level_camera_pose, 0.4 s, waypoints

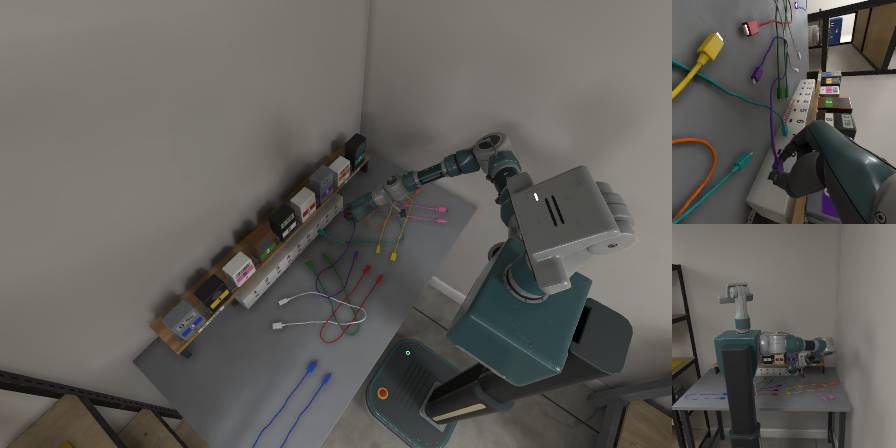R 48 1053 741, -56 71 42, -61 0 -79, 6, tips 17 32 124, 16 60 126, 7 45 62, -10 43 56, -22 42 51. Base. Camera 1119, 0 83 55, 100 0 0
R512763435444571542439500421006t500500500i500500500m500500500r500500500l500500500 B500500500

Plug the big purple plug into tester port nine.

R510769436442571541446504416000t498510497i502490497r501500500l501499501 B501499500
